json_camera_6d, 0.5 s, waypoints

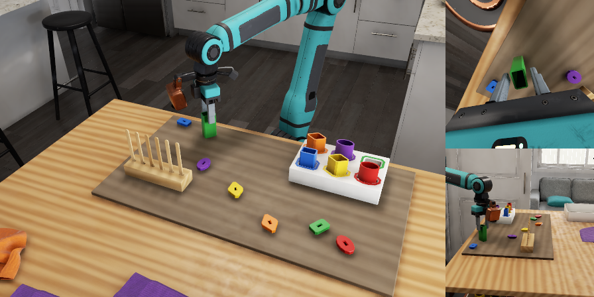R -46 -103 1324, 4 81 59, 38 53 -75, 44. Camera 1652, -4 -81 -59
{"arm": {"position": [-0.046, -0.103, 1.324], "rotation": [0.923, -0.253, 0.289, 0.383, 0.533, -0.754], "gripper": 0.044}}

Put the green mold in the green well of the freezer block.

{"arm": {"position": [-0.045, -0.099, 1.328], "rotation": [0.920, -0.257, 0.295, 0.389, 0.532, -0.752], "gripper": 0.004}}
